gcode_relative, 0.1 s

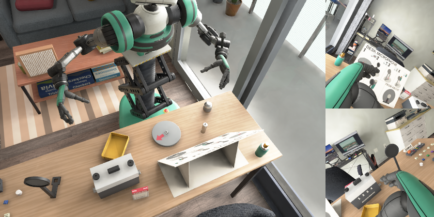R 265 -531 230, 76 44 -47, 50 -87 -2, 96, tips 15 -12 123, 21 106 124, 4 106 125, -13 107 122, -28 104 102. L 481 63 292, 11 -96 -27, -99 -11 -1, 96, tips 15 12 123, 21 -106 124, 4 -106 125, -13 -107 122, -28 -104 102. Base. Camera 971 -623 1109, -46 38 -80, 58 81 4

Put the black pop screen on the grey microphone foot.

T1 G91 G1 X0.1 Y-0.3 Z-0.2
M100 (base) 6.9 -26.7 -1.4
